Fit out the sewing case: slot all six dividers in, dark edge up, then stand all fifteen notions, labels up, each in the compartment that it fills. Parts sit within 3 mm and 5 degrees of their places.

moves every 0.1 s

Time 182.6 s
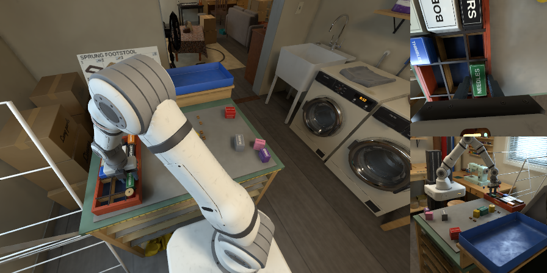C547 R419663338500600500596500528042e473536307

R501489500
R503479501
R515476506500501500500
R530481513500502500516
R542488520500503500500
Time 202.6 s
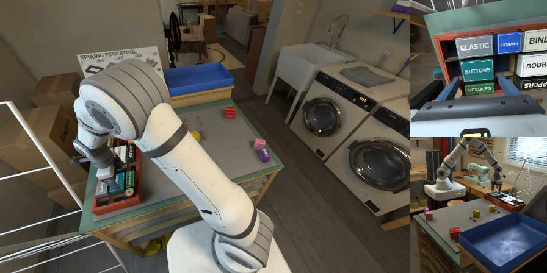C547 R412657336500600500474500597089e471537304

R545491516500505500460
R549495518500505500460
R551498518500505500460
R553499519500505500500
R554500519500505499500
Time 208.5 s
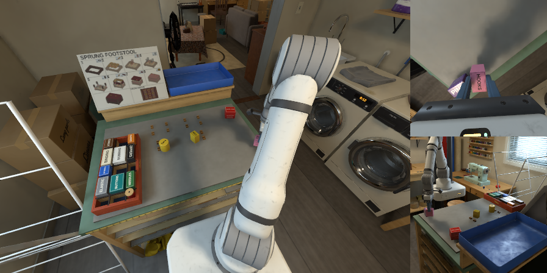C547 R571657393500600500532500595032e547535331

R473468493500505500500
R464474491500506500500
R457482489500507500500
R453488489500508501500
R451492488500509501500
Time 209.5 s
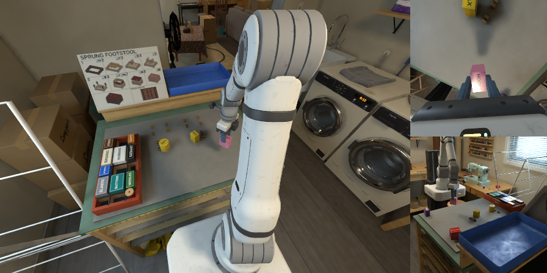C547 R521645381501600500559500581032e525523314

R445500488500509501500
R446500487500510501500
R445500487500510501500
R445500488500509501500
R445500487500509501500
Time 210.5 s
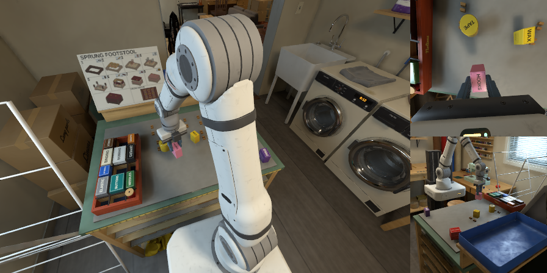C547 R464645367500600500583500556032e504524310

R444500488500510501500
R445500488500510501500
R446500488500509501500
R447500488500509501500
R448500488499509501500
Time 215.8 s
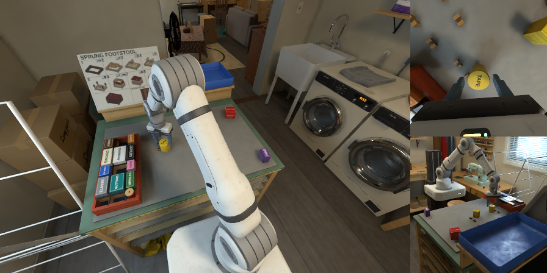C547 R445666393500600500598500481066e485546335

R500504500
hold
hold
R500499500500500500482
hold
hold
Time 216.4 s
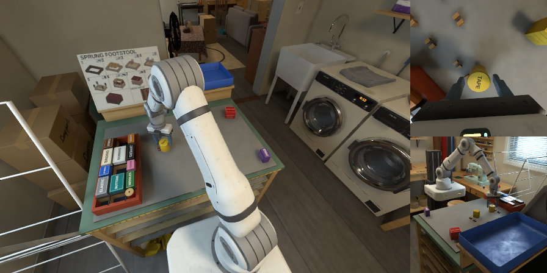C547 R445667393500600500598500481062e485546336

hold
hold
hold
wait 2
R500489499
R499478498
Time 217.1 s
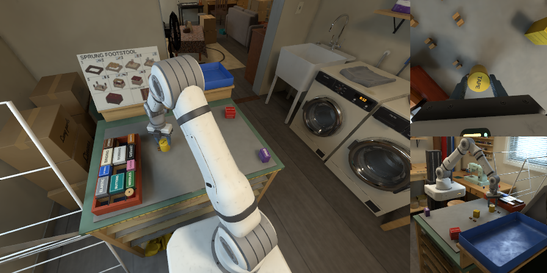C547 R445666393500600500598500481051e485545335

R495467494500501500500
R489464489500502500500
R480466482500503500500
R472472475500504500500
R466481469500505500500
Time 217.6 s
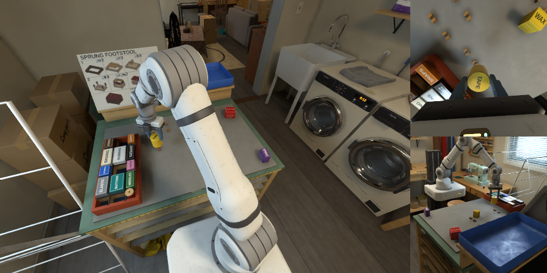C547 R437649386500600500597500477051e486538325

R462488465500505500500
R460494463499506500500
R459497462499506501500
R459500463500506501500
R460500464500506500500
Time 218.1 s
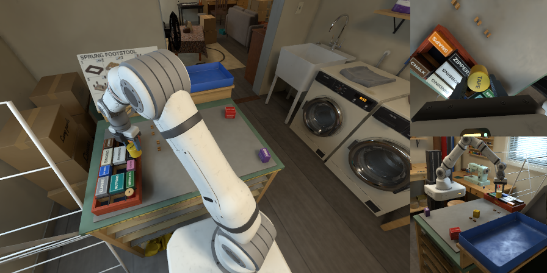C547 R416645367500600500594500467051e478538316

R463502465499506500500
R467503469499505500500
R477503479500503501500
R487504488500502501500
R495503495
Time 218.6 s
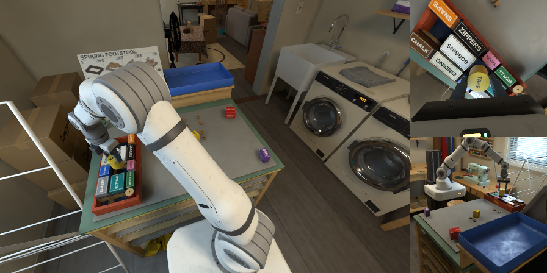C547 R402647353500600500591500460051e470540311

R497501498
hold
hold
hold
R501510500
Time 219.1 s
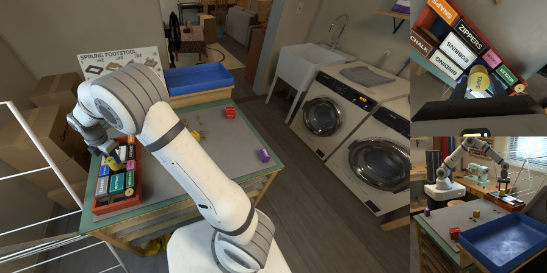C547 R401648353500600500591500459051e469541311

R501521499
R500530500
R500531500
R501526500
R501518500
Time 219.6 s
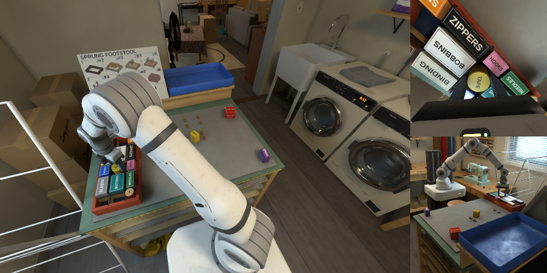C547 R401662352500600500591500459051e465546314

R500509500
R500504499500500500510
R500500499500500500505
R500499500
hold
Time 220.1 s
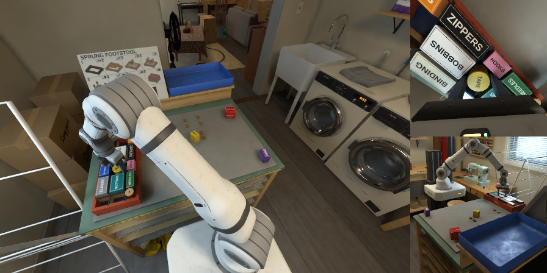C547 R401664352500600500591500459056e464547315

hold
hold
R500489500
R502479501
R514476510500499500500
R526481520500498500523
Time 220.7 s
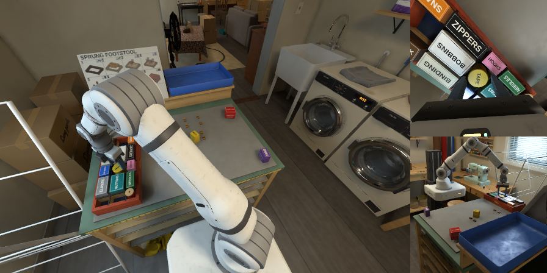C547 R403657354500600500592500460056e467544314

R536489529500497500500
R542495533500496500500
R544498535500496499500
R545499536501496499500
R545500535501496500500
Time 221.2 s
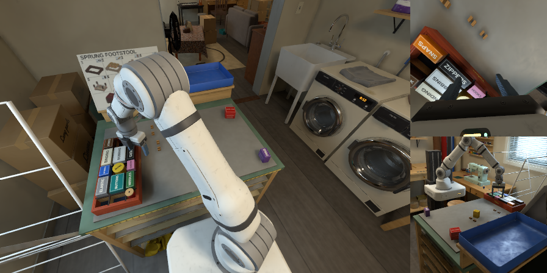C547 R425654371500600500594500466079e479539320

R545500535500497500500
R546500536500497499500
R545500536500496499500
R545500535500496500500
R545500535501496500500
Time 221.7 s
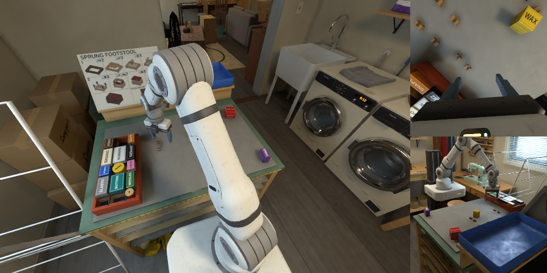C547 R449654390500600500596500473079e490538329

R545500536501496499500
R545500536500497499500
R545499536500497500500
R546500535500496500500
R546500535501496499500
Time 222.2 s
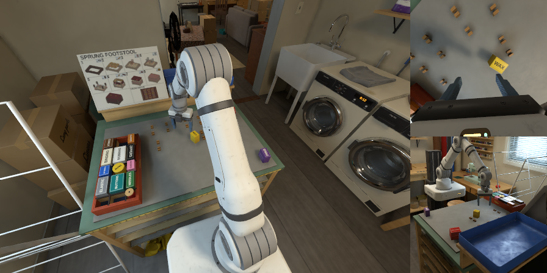C547 R473654409500600499598500479079e501541338

R545500536501496499500
R545500536500496500500
R545499535500497500500
R545500535501497500500
R545500535501496499500
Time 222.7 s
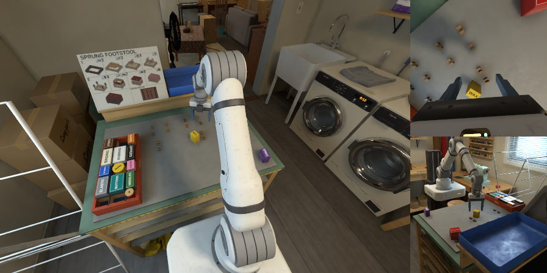C547 R494654426500600500599500485079e512548349

R545500535500496499500
R545500536500496500500
R545500536500497500500
R545500535501497499500
R544500535501496499500
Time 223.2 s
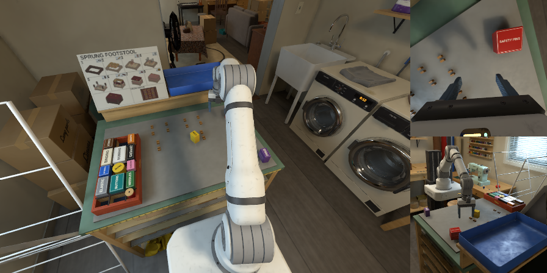C547 R521654447500600500600500493079e523561360

R544500534500496500500
R541503532500497500500
R536506528501497500500
R523508519
R512508510
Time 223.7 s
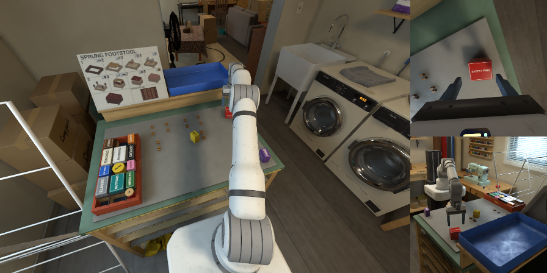C547 R540656462500600500600500499079e533582370

R504506504
hold
hold
hold
R500500500
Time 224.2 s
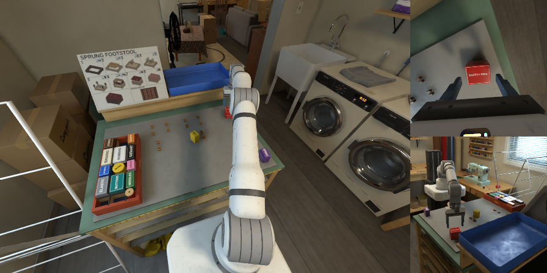C547 R541658463500600500600500499079e534585371

hold
R500504500
R499512500
R499517500
R499515501
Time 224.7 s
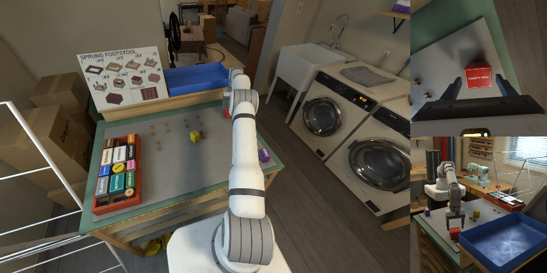C547 R541663463500600500600500499079e534586372

R500509500
hold
hold
hold
R500500500500500500482
hold
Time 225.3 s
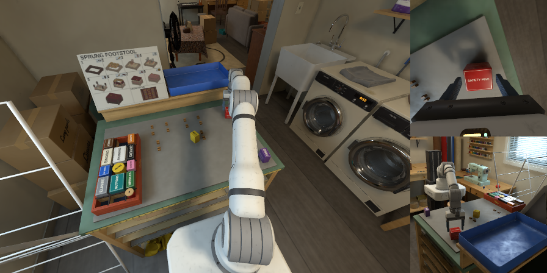C547 R541665463500600500600500499079e534587372

hold
hold
hold
hold
R500499500500500500496
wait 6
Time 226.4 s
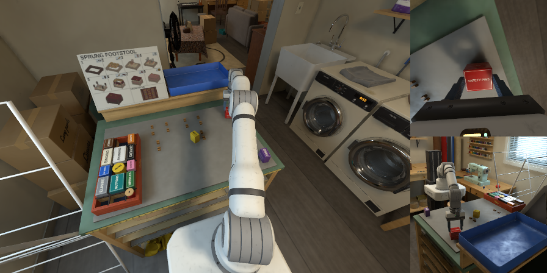C547 R541665463500600500600500499065e534588372

R500488499
R498477498
R492467496500501500500
R484465492500503500500
R474468488500506500500
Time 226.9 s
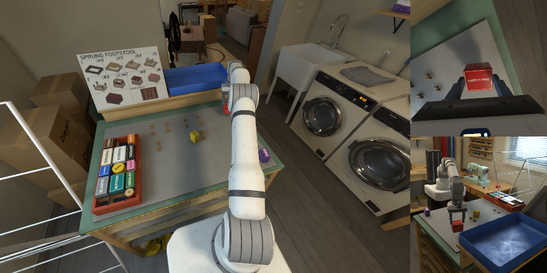C547 R536651461500600501600500495065e532580369

R466474484499509500500
R460481481499510500500
R456487479500511500500
R452491477500511500500
R450495477500512500500
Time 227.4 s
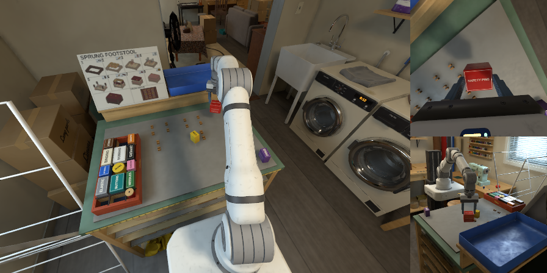C547 R514643451501600500597499476065e521563361

R450498477500512501500
R449499477500512501500
R449498476500512501500
R448499476500512500500
R448500476499512500500
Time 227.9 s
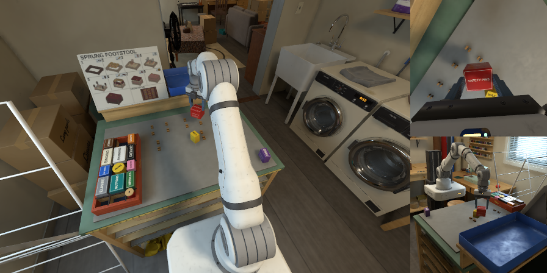C547 R486643438501600501589500455065e508554353

R449499476499513500500
R449499476500513501500
R449499476500512501500
R449499476500512501500
R449500476500512500500
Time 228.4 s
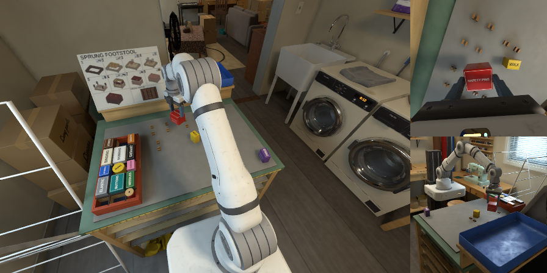C547 R459643426500600500576500435065e496551347

R448500476500513500500
R448499476500513500500
R449499476500512501500
R449499476500512501500
R449499476500512501500
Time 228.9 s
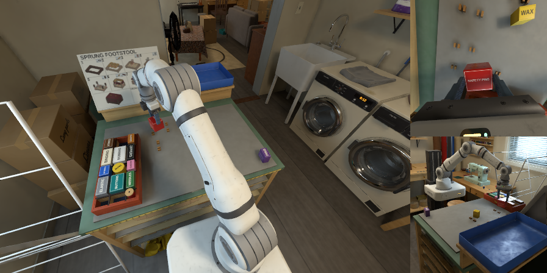C547 R432643413500600500559500420065e483553341

R449500476499512500500
R449500476499512500500
R450500477500512500500
R452500478500512501500
R453500478500512501500
